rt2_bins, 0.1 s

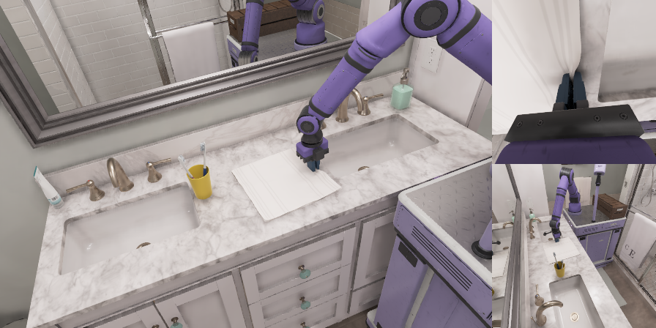R 591 425 928, -1 -5 -100, 8 -100 5, 4. Camera -181 852 1669, 76 -19 -63, -33 -94 -12

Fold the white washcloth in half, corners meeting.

0 127 131 131 104 127 129 247
